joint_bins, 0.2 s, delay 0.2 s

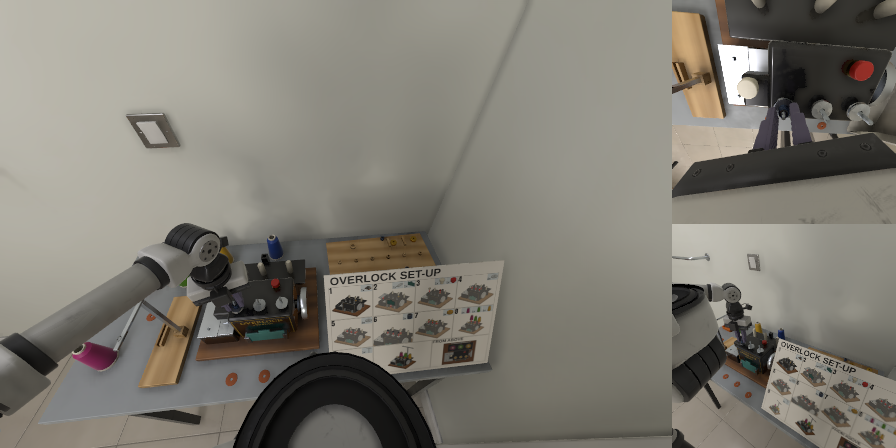R joints -107 102 97 131 85 77 135, 506 241 175, 0 0 -100, 37 -93 0, 18. Torso joints 663. Base. Camera 250 -1 715, 69 -1 -72, -1 -100 0

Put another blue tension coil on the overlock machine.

127 131 122 128 122 131 128 60 128 128 128 128
